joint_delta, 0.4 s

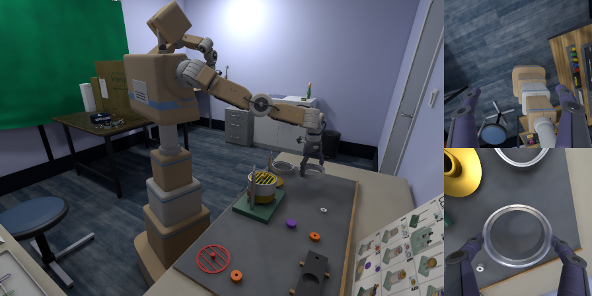R joints 47 46 14 25 -58 -69 21, 402 -646 102, 8 -6 -99, 99 -13 9, 107, tips 0 -63 146, 0 61 147. L joints 128 10 -119 90 -68 37 -102, 411 148 353, 0 0 -100, 0 -100 0, 126, tips 0 75 146, 0 -74 147. Torso joints 606. Base. Camera -490 -1101 590, 57 72 -38, 78 -62 0

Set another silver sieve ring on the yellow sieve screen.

R431527468588348564708486t500514502i500478501 L499500499499501500499500 B500500500
